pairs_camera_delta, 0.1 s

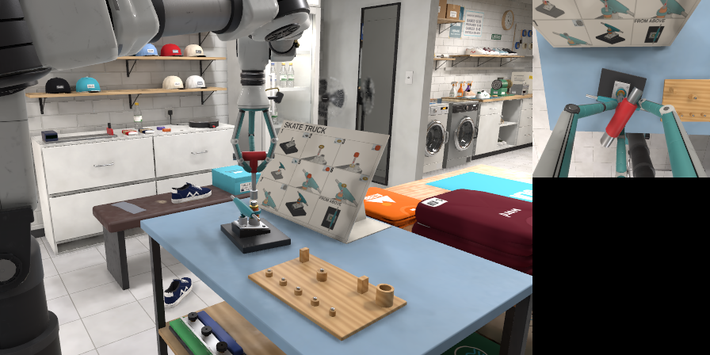R -31 -26 1061, 0 97 25, 13 25 -96, 16, tips 0 -14 199, 12 7 199, -13 7 199. Base. Camera 437, 0 -97 -25

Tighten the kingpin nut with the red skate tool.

position x=+0 y=+0 z=+1 rotation rx=-0.1 ry=-33.4 rz=-8.7 grip=-15 thumb thumb_x=+0 thumb_y=+7 thumb_z=-2 index index_x=-6 index_y=-4 index_z=-2 middle middle_x=+6 middle_y=-4 middle_z=-2
